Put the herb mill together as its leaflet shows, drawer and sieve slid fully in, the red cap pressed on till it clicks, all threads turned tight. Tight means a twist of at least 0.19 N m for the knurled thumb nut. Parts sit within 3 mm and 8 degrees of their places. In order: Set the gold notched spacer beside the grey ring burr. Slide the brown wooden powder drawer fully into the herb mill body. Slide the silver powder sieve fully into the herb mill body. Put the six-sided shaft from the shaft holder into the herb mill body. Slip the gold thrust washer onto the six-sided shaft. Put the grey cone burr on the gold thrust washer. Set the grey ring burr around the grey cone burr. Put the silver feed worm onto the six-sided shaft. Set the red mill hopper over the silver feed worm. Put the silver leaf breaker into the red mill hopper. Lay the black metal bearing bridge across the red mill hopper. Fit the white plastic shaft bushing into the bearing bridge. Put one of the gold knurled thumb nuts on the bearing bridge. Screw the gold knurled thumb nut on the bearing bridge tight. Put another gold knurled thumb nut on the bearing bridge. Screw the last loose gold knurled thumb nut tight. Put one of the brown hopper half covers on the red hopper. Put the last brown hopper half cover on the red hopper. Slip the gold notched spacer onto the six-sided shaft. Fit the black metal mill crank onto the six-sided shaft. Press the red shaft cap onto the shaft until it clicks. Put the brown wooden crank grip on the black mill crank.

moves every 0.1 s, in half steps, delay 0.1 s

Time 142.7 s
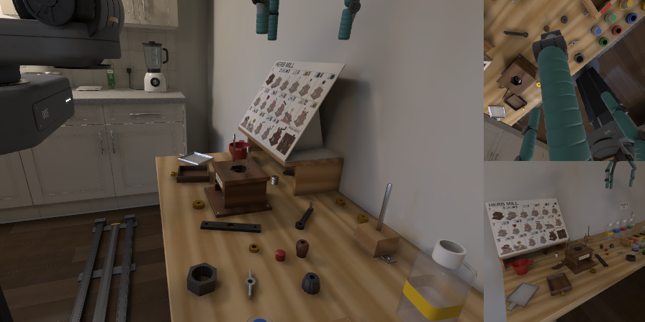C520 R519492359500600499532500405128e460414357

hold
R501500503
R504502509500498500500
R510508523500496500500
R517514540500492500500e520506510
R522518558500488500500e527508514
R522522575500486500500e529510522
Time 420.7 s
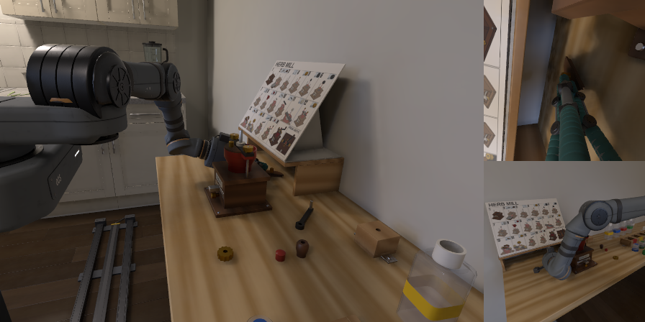C520 R522587467594530514498548412002e450515425

R434506493e455498490
R435506491
R434506493
R432506492e451502495
R434508493e454502492
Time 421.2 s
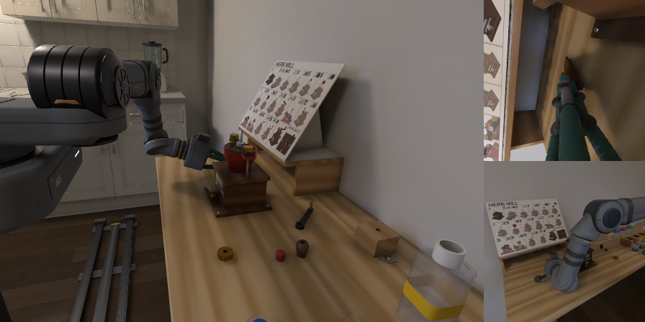C520 R505587466594530514498548412002e439514424

R449508494e464500495
R464508495e477500497
R481508497
hold
hold
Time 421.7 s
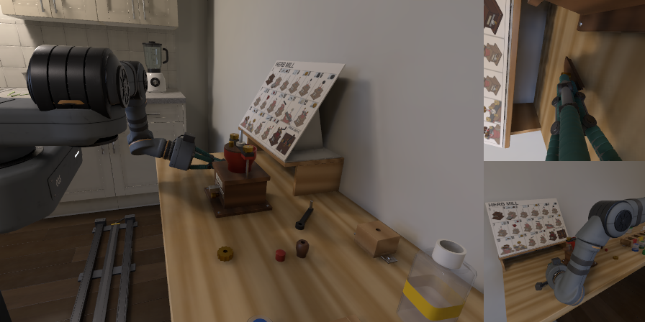C520 R495587464594530514498548412002e431515423

R483494498
R472480497497500505500
R475472496494500515500
R488476496491498527522
R508480497484498544500
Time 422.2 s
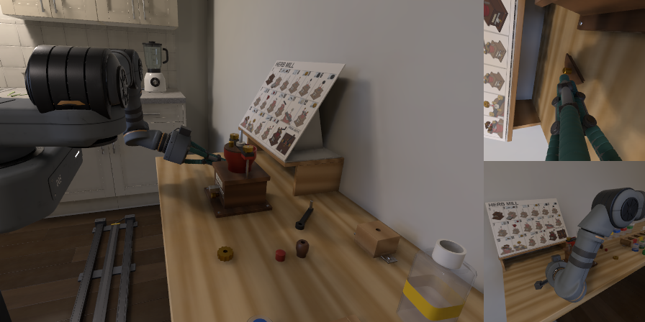C520 R490583464592538514495545411002e429508422

R521482499480496557500
R528488503483498559500
R528494503487500556500
R523500503489500560500
R523500503494502564500
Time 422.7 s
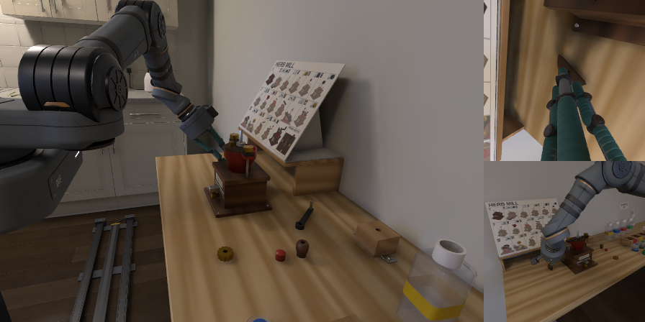C520 R496580464562578506479525405024e445484415

R525500504495504567500
R527500505496504565500
R526500507497504562500
R520500506498502553500
R512500504499500533500
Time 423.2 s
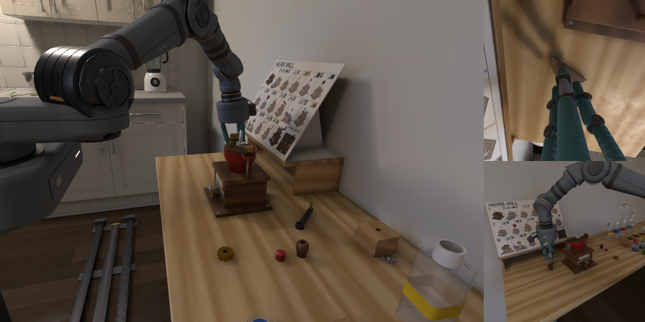C520 R503579464510599500467504406024e469478417

hold
hold
R498500499500502500500
hold
R502502501500500500500
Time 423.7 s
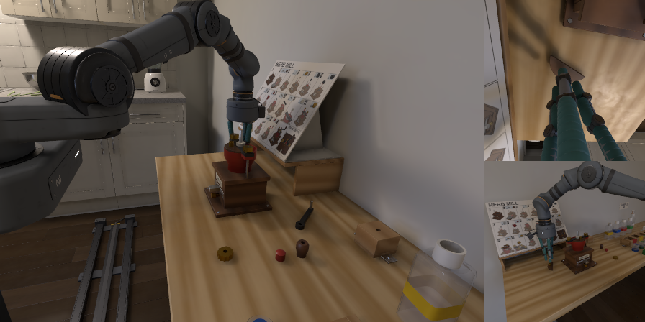C520 R503580465500600500466500406024e475483418

R500502500500496500500
R499516497500484500500
R497532496500474500500
R496536498500480500500
R497528501
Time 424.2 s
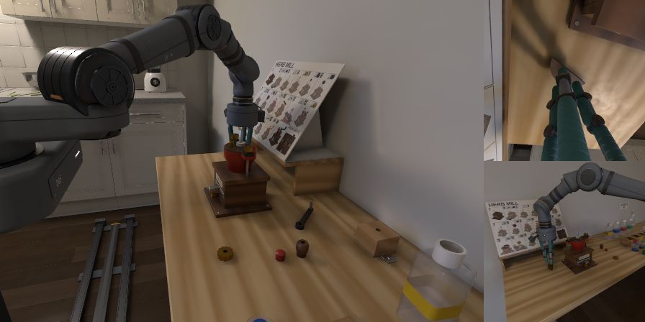C520 R503584464500600500479500402024e476485419

R497514501
R500504500
hold
hold
R500500500500500500476
hold
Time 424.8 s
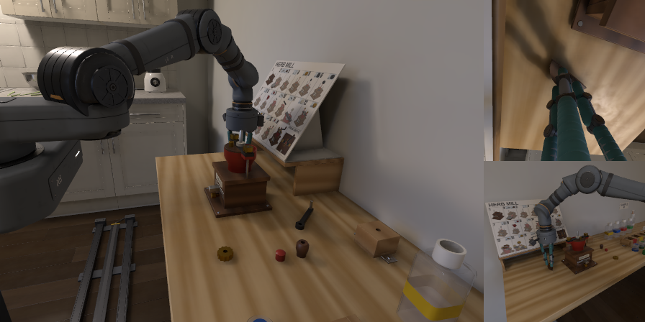C520 R503587464500600500480500402024e476487419

hold
hold
hold
hold
hold
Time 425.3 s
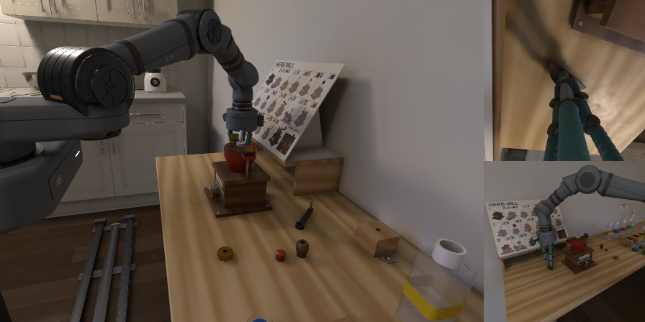C520 R503587464500600500480500402012e476487419

hold
R500478500
R500450496500504500500
R502424483500518500500
R505410469500534500500
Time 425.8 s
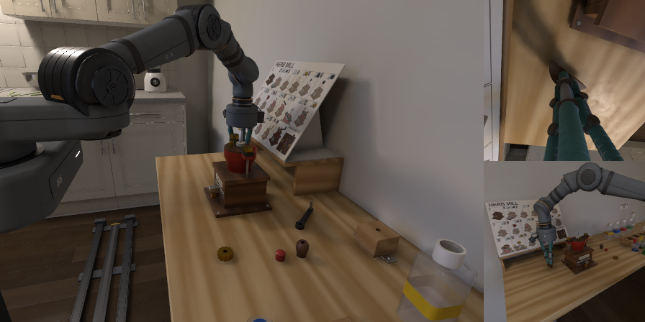C520 R503582464500600500479500402011e475483418

R508402459499546502500
R510398455499552502500
R509400453497554501500
R508400450497554501500
R510406446497556501500
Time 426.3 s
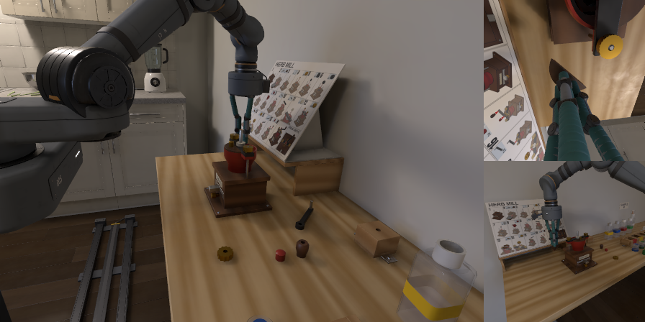C520 R505556454501600501441501419011e473466406

R511416440498560504500
R513436426499558502500
R518458413497552501500
R516480412497544501500
R514500424497538501500e504484444
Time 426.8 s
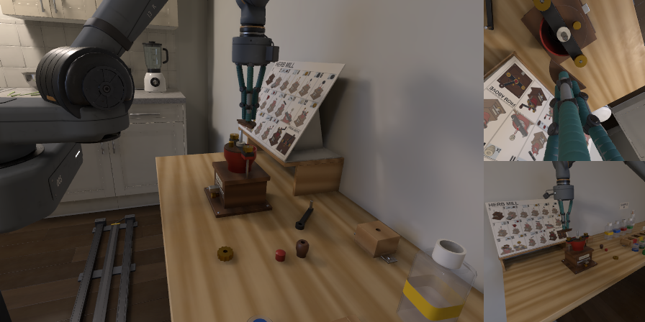C520 R508536436501600501409501459011e471453390

R509522455499524502500
R504538479
R500540496
R500532500
R500518500
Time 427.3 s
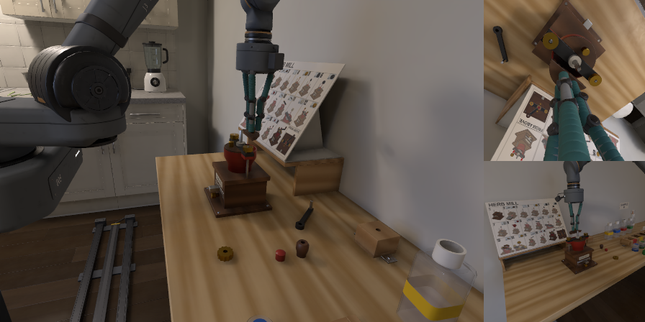C520 R510542424500600500403500476011e472452382

hold
hold
hold
R496512498498500499500
R495522497
